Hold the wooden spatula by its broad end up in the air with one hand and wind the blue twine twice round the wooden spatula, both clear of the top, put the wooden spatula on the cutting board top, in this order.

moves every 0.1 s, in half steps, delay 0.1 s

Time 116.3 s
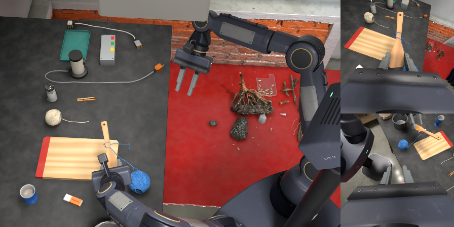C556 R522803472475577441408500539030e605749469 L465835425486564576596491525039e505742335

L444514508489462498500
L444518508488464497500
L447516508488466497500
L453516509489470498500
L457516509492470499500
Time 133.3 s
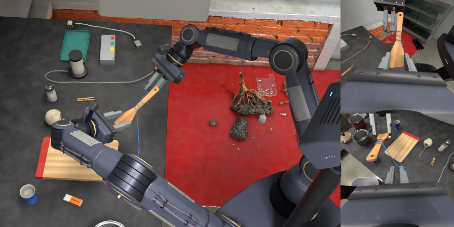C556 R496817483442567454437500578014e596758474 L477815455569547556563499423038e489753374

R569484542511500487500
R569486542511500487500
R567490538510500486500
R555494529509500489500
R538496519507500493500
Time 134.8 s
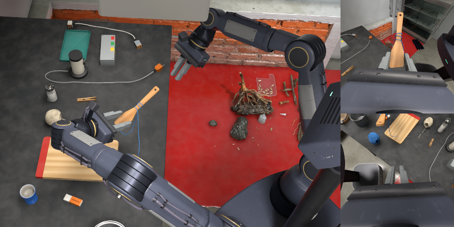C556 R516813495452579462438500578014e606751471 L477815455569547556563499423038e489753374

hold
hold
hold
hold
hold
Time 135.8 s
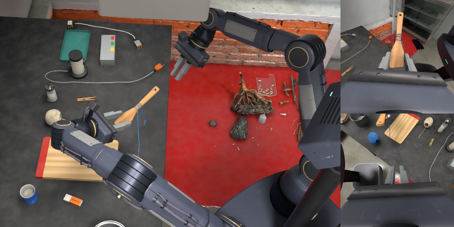C556 R516813495452579462438500578014e606751471 L477815455569547556563499423038e489753374

hold
hold
hold
hold
hold
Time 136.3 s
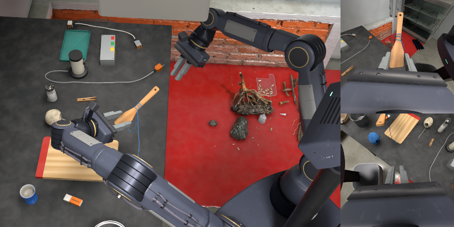C556 R516813495452579462438500578014e606751471 L477815455569547556563499423038e489753374

hold
hold
hold
hold
hold
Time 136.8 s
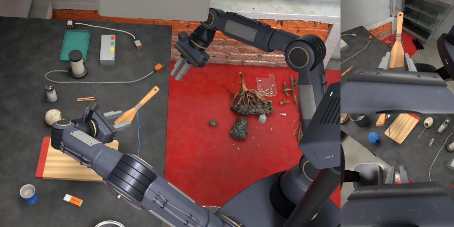C556 R516813495452579462438500578014e606751471 L477815455569547556563499423038e489753374

hold
hold
hold
hold
hold
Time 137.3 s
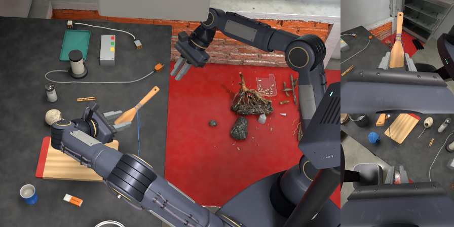C556 R516813495452579462438500578014e606751471 L477815455569547556563499423038e489753374

L498500494498496501500
L492500489497490502500
L483500480496480501500
L477502475493474500500
L472506468492468499500
L471506466490466500500
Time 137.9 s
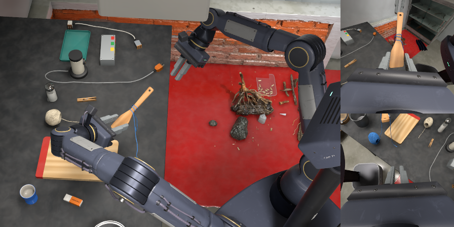C556 R516813495452579462438500578014e606751471 L474815451561549562572497431038e491750370

L470504465490462500500
L471502466490464500500
L471504466490464500500
L471504466490464500500
L472504468490462500500
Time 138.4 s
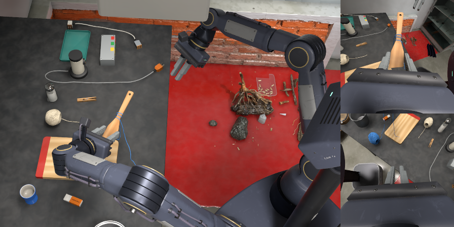C556 R516813495452579462438500578014e606751471 L466817443540554574590491457038e497744361

L474504470490462500500
L474504470490464500500
L475504471490464500500
L475504471490462500500
L476502473490462500500
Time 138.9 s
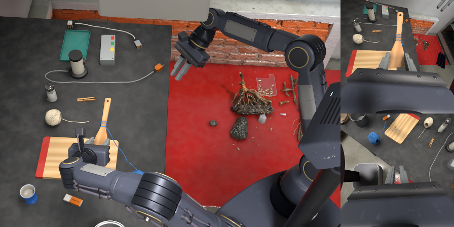C556 R516813495452579462438500578014e606751471 L458819435515561578599489489038e504739355

L476502473490464500500
L477504475488464501500
L475504476488464501500
L475502476490464500500
L477504477490462500500
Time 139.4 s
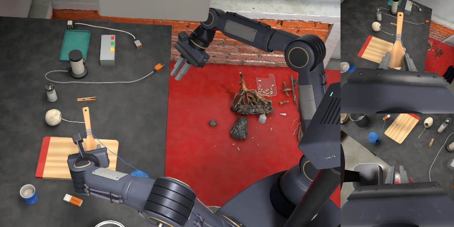C556 R516813495452579462438500578014e606751471 L451820429490568573597489523038e511735351

L477506477490462500500
L475504479490462500500
L475504479489464498500
L474504481490464500500
L473504483490464500500
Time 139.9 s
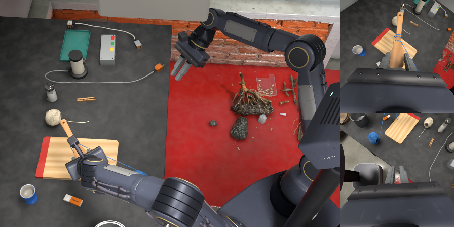C556 R516813495452579462438500578014e606751471 L444822423468575558582492556038e516733351

L473506483490462500500
L473504483490462500500
L474504484491466501500e517494562
L478504486493470500500e521494571
L485502489494476499500
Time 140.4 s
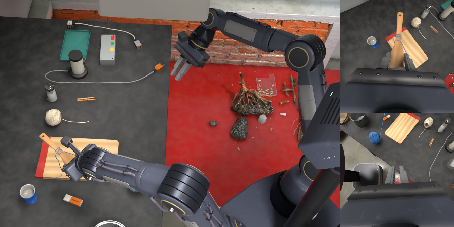C556 R516813495452579462438500578014e606751471 L437823419452579539561498579038e519732363

L489500491496482501500
hold
hold
hold
hold
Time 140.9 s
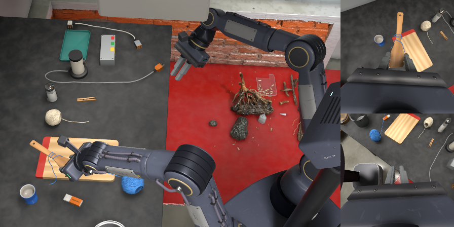C556 R516813495452579462438500578014e606751471 L434824418449580532553500585038e521732368

hold
hold
L502498499
hold
hold
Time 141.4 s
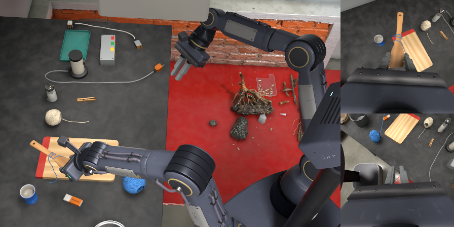C556 R516813495452579462438500578014e606751471 L434824418449580532553500585038e521732368

hold
hold
hold
hold
hold
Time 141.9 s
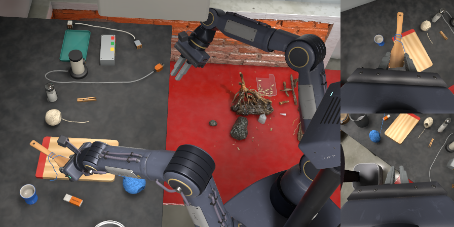C556 R516813495452579462438500578014e606751471 L434824418449580532553500585038e521732368

hold
hold
hold
hold
hold
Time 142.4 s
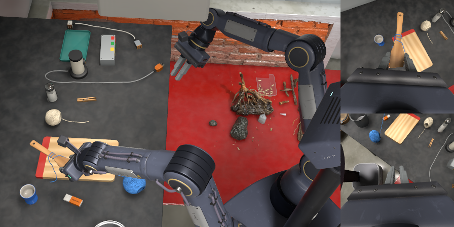C556 R516813495452579462438500578014e606751471 L434824418449580532553500585038e521732368

hold
hold
hold
hold
L501514502e496506518
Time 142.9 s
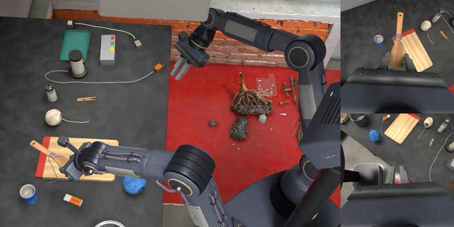C556 R516813495452579462438500578014e606751471 L434824418449580532553500585038e521732368

L501530504e488510531
L497548507e478514538
L497556510e471518538
L498562514e466524539
L500560517500500500500e464526536
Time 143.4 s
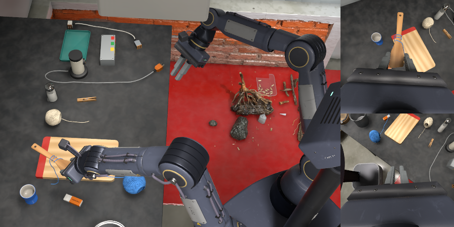C556 R516813495452579462438500578014e606751471 L434833419449580532553500585038e518734375

L502560520e460528531
L502560523e457528526
L503556528e460530526
L503556532e462532529
L507554537
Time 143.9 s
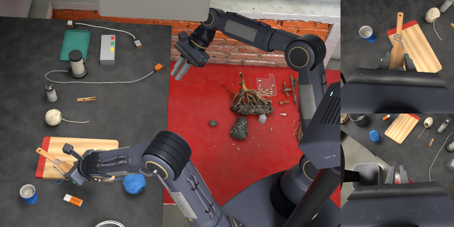C556 R516813495452579462438499578014e606750471 L433848425449580531552500585038e508741383

L508548539
L510546542
L512542541
L512536538e494530543
L511528529e498524538
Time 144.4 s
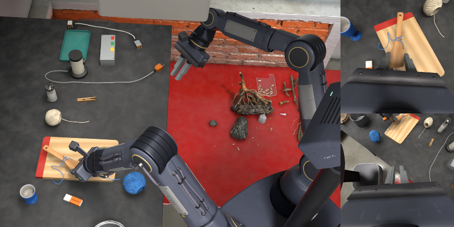C556 R516813495452579462438499578014e606751471 L435862436449580531553500585038e501750391

L511520522e498518528
L508516514e496514518
L506510508e498510511
Le499506506
hold
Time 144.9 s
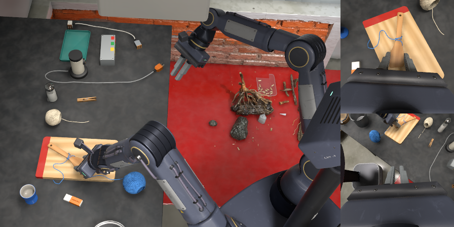C556 R516813495452579462438500578014e606751471 L437868441449580532553500585038e500754397

hold
hold
R502498499
L502498499500500500518
hold
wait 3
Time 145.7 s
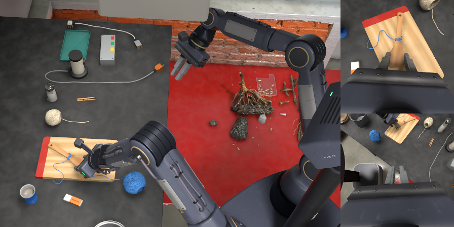C556 R516813495452579462438500578014e606751471 L437867441449580532553500585047e500754397

hold
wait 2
L502486499
L503470498
L507450495500500500503
L510436490500500500505
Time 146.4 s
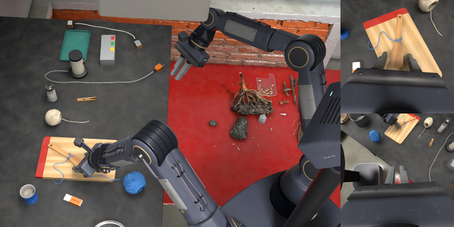C556 R516813495452579462438500578014e606751471 L437865441449580532553500585056e502752397

L520420483
L528414477500498500508
L537414473
L541418468
L541430468
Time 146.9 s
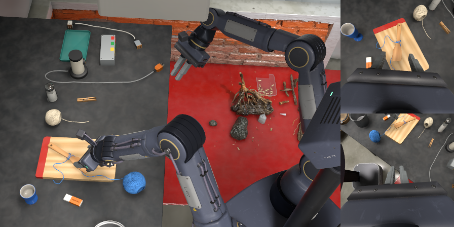C556 R516813495452579462438500578014e606751471 L443846437449580532552500585064e520741394

L535444470
L528460477e552484490
L518474484e535492497
L510488493e518498502
L504494495e506500501
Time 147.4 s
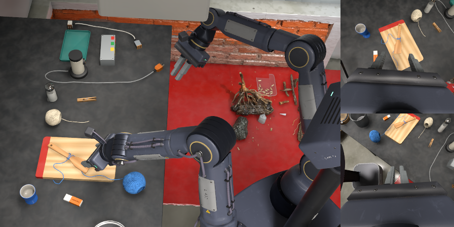C556 R516813495452579462438500578014e606751471 L451833431449580531552500585064e535734389

L500498497e500502503
Le500500503
hold
hold
hold
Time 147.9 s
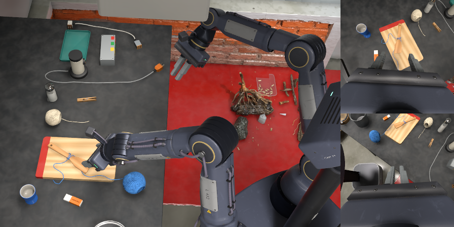C556 R516813495452579462438500578014e606751471 L451832430449580531552500585064e536734388

hold
hold
hold
hold
hold
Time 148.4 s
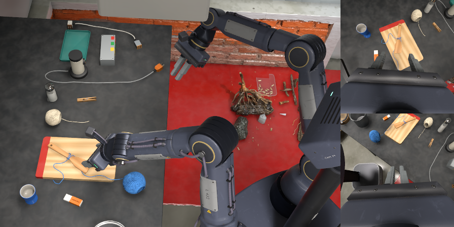C556 R516813495452579462438500578014e606751471 L451832430449580531552500585064e536734388

done
